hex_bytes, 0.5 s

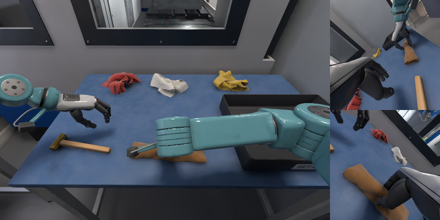R 1 428 280, 0 100 0, 0 0 100, 22, tips 15 23 125, 16 61 126, 4 60 126. L -218 380 349, 23 97 10, -88 25 -41, 30, tips 15 -24 124, 21 -69 126, 4 -69 126. Base. Head 0 43. Camera 457, 0 68 73, 100 0 0

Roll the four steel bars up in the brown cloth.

7FF800828800800800D687DE64D8918069848737F8923845800800800800800800B03800800800800800800800800800800800800800800
